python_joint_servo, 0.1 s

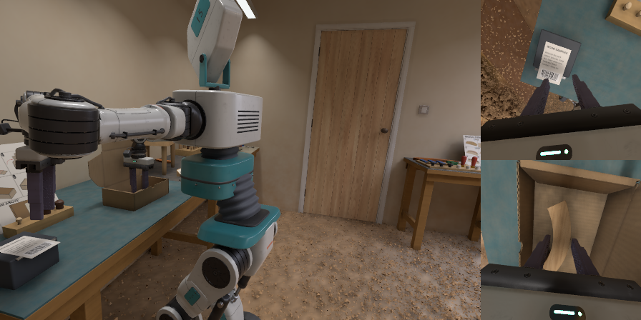R joints 72 14 -83 81 72 -90 -32, 478 -27 34, 0 0 -100, 99 15 0, 49. L joints 92 105 -86 129 90 -93 66, 283 452 162, 5 5 -100, 66 -75 0, 54. Torso joints 310. Base. Camera -419 777 434, 43 -88 -20, -89 -45 5
right.servo_j([1.248, 0.240, -1.443, 1.422, 1.255, -1.566, -0.558])
right.gripper.move(0.049)
left.servo_j([1.599, 1.828, -1.497, 2.258, 1.565, -1.629, 1.154])
left.gripper.move(0.054)
torso.move(0.310)
base.move(0.000, 0.000, 0.000)

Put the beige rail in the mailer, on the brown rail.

right.servo_j([1.249, 0.241, -1.442, 1.420, 1.255, -1.566, -0.561])
right.gripper.move(0.054)
left.servo_j([1.599, 1.828, -1.497, 2.257, 1.564, -1.628, 1.154])
